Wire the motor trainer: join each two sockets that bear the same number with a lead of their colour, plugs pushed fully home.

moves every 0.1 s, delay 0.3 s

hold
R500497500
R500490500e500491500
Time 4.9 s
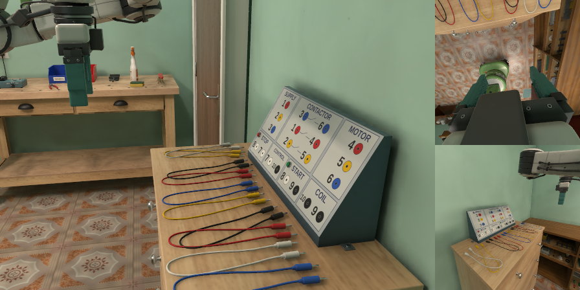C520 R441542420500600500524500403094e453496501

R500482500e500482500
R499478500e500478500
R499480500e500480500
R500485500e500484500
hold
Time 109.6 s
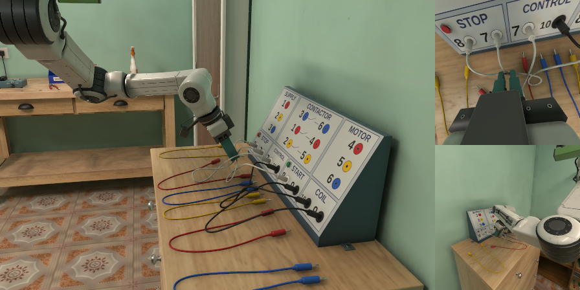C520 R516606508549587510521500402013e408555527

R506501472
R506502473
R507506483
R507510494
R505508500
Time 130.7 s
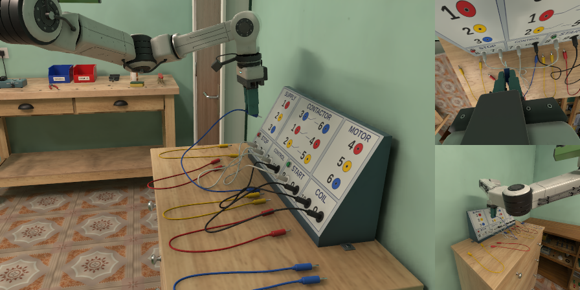C520 R528571509509600502523500403011e444533528

R508517505
R507509502
R505504501
R503501500
hold
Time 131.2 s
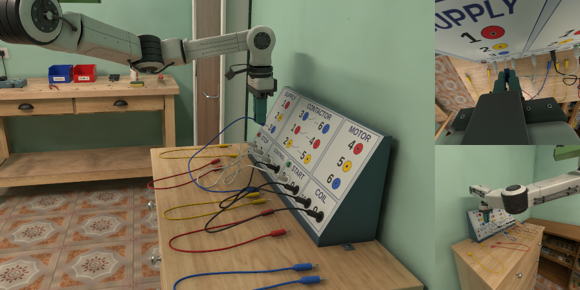C520 R535581518504600501522500402011e451533525

R500500500
R500500500
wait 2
R503502501500501501500
R506504501
R509505501
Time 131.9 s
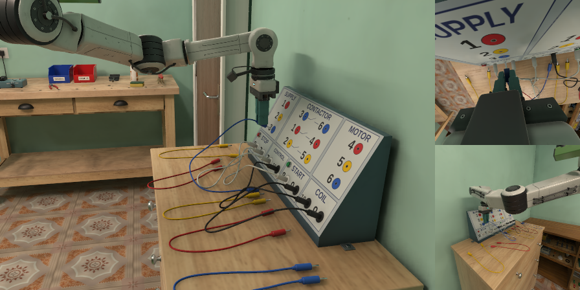C520 R536581518504600501522500402011e451533525

R511506502
R514507503
R516508503
R511506502500500499500
R507504501
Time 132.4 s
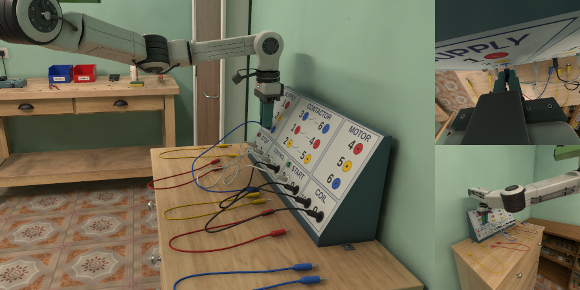C520 R540584520502600501521500402011e455532522

hold
hold
R504502500e497499503
R501501499500500497513
R500500499
hold
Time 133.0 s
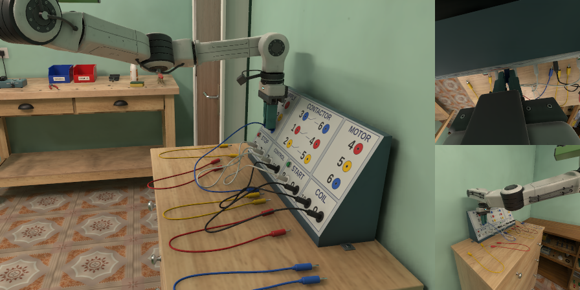C520 R541585520500600500521500402011e459531520

hold
hold
hold
hold
hold
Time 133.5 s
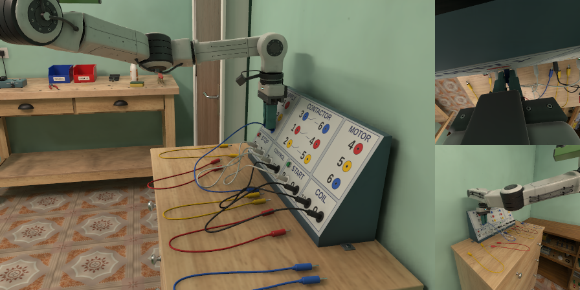C520 R542585520502600500522500402015e458531521

hold
hold
R499489500
R498477501
R491468506501500498500
R481469512501500495496
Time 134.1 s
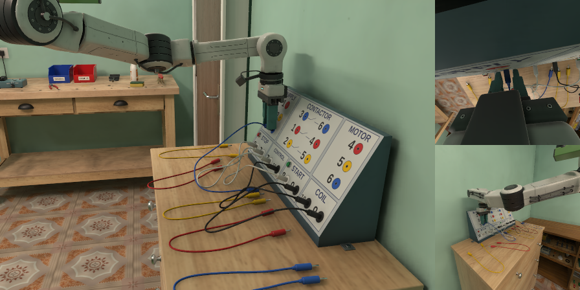C520 R542585520503600500521500402024e457531521

R470483520501499493500
R464499525502499491500e448512523
R461508527502499490500
R460510527502499489500
R461511527502499488500
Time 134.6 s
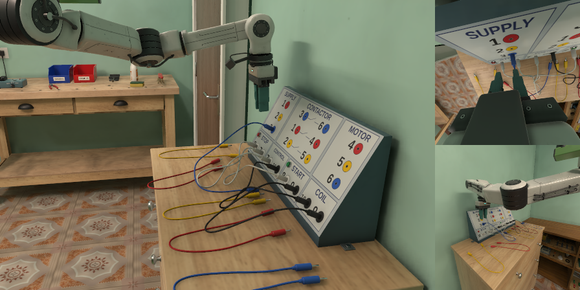C520 R534572525509600502522500402024e447529528

R461509528503499488500
R461509528503499489500
R461509527502499489500e443522492
R461509527502499489500
R463511527502499491500
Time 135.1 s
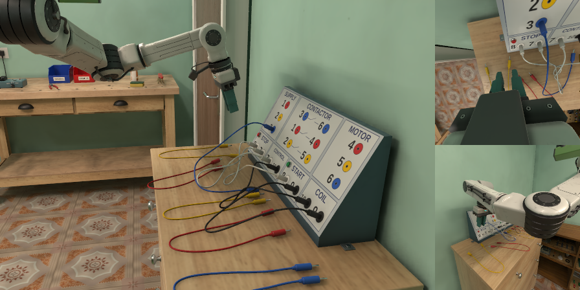C520 R512577539530595507524500403020e414541534

R476516524502499493500
R490521520501499496500
R500518513
R505512506
R506506501
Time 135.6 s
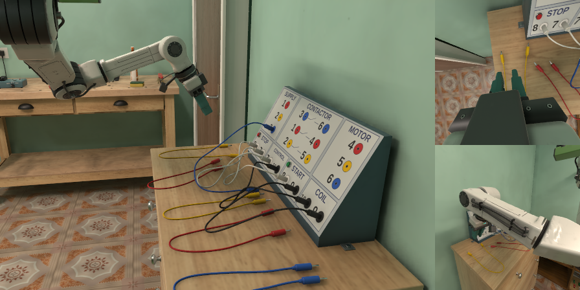C520 R493584555548587513526500403020e388555525

R504504500
R502501500
hold
hold
hold
